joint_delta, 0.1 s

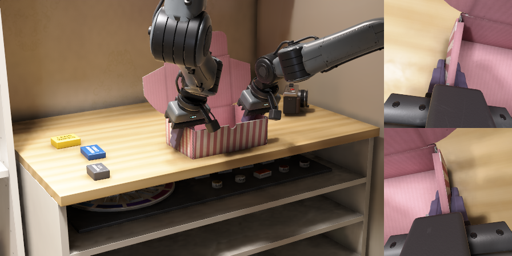R joints -6 4 -34 79 24 -44 14, 419 -94 26, 50 -1 -87, -1 -100 0, 14. L joints -2 14 -42 81 17 -47 29, 419 116 26, 50 -1 -87, -1 -100 0, 14. Torso joints 646. Base. Camera -918 840 527, 83 -47 -29, -50 -87 -1

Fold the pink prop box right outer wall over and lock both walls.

R505495502476494518508495 L504493499475498517503495 T498
